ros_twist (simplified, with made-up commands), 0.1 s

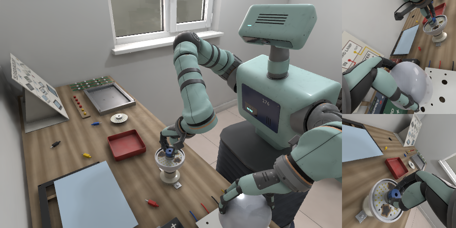R 504 18 128, 0 0 -100, 36 -93 0, 18, tips 14 23 104, 18 55 105, 3 53 104. L 448 300 192, 0 0 -100, -91 41 0, 81, tips 14 13 102, 18 -89 104, 3 -89 105. Base. Camera 696 474 591, -33 -77 -54, -92 39 0

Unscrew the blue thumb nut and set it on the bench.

right_twist: {linear: {x: 0.004, y: -0.008, z: 0.001}, angular: {x: -0.03, y: 0.04, z: 1.91}}
right_gripper: {position: 0.004}
right_thumb: {thumb_x: 0.000, thumb_y: 0.000, thumb_z: 0.000}
right_index: {index_x: 0.000, index_y: 0.000, index_z: 0.000}
right_middle: {middle_x: 0.000, middle_y: 0.000, middle_z: 0.000}
left_twist: {linear: {x: 0.000, y: 0.000, z: 0.000}, angular: {x: 0.00, y: 0.00, z: 0.00}}
left_gripper: {position: 0.074}
left_thumb: {thumb_x: 0.000, thumb_y: 0.000, thumb_z: 0.000}
left_index: {index_x: 0.000, index_y: 0.000, index_z: 0.000}
left_middle: {middle_x: 0.000, middle_y: 0.000, middle_z: 0.000}
cmd_vel: {linear: {x: 0.000, y: 0.000}, angular: {z: 0.00}}
